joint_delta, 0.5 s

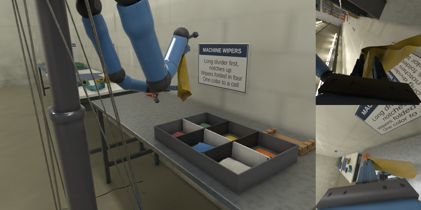R joints -32 23 106 21 -67 -148, 576 187 417, 53 73 -42, 33 -64 -69, 2. L joints 28 17 55 93 -93 -96, 558 216 202, 43 -90 6, 89 41 -21, 26. Torso joints 815. Base. Camera -247 -909 512, 49 82 -29, 85 -52 -5

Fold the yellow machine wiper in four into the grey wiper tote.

R500500500501500499498 L476497508508524504500 B500500500
